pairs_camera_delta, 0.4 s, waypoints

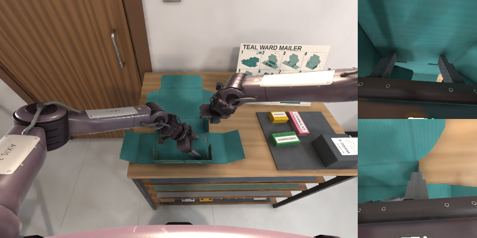R 131 -9 743, -8 20 98, 100 2 8, 0. L 79 121 747, 59 49 65, 0 -80 60, 78. Base. Head 0 53. Camera 687, 0 -60 -80

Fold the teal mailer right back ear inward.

R: position x=+2 y=+47 z=-20 rotation rx=+1.2 ry=+0.4 rz=-0.7 grip=+1 | L: position x=-2 y=+6 z=+7 rotation rx=+0.2 ry=-0.9 rz=+0.4 grip=-1 | base forward=+0 left=+0 turn_left=+0.0 | head pan=-0.1 tilt=-0.1
